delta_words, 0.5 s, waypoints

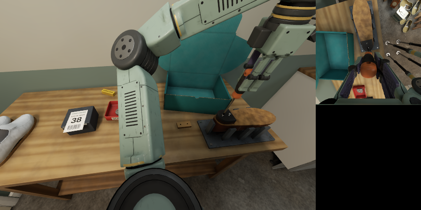R 263 194 285, 2 100 3, -10 3 -100, 31. Base. Head -4 46. Camera 499, 0 72 69, 100 0 0

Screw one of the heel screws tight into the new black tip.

R left 2 down 3 tipaway 1 cw 67 tipleft 2 close 9 B500500500 E499499
